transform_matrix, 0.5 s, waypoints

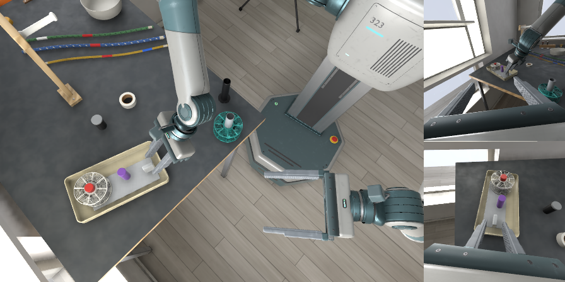R 732 -356 63, 49 -25 -83, -46 -89 0, 43. L 665 -39 204, 48 -82 -30, -86 -50 0, 112. Camera 819 -121 796, -31 -17 -93, -58 81 4
right matrix: 0.741 -0.455 0.493 0.732 -0.379 -0.890 -0.253 -0.356 0.554 0.001 -0.832 0.063; gripper: 0.043
left matrix: 0.154 -0.864 0.480 0.665 -0.262 -0.504 -0.823 -0.039 0.953 0.001 -0.304 0.204; gripper: 0.112

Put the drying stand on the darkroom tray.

right matrix: 0.747 -0.455 0.485 0.701 -0.376 -0.890 -0.256 -0.339 0.549 0.009 -0.836 0.150; gripper: 0.057
left matrix: 0.155 -0.863 0.480 0.665 -0.263 -0.504 -0.822 -0.039 0.952 0.001 -0.305 0.204
